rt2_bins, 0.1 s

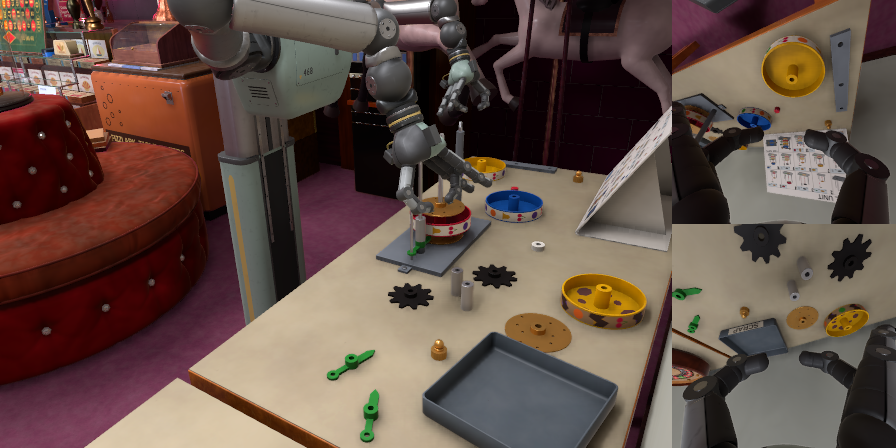R 588 -295 1003, 48 -11 -87, 33 94 6, 31, tips 0 -25 129, 23 98 133, 0 24 131, -23 98 133. L 362 413 982, 42 -28 -86, 44 90 -7, 41, tips 0 30 129, 23 -103 129, 0 -29 130, -23 -103 129. Base. Camera 942 -1075 1385, -54 73 -43, 82 57 -6

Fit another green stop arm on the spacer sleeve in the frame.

0 130 110 120 128 128 128 191 128 128 128 128 128 128 128 128 128 128 128 128 128 128 128 128 128 128 172 128 128 128 128 128 128 128 128 128 128 128 128 128 128 128
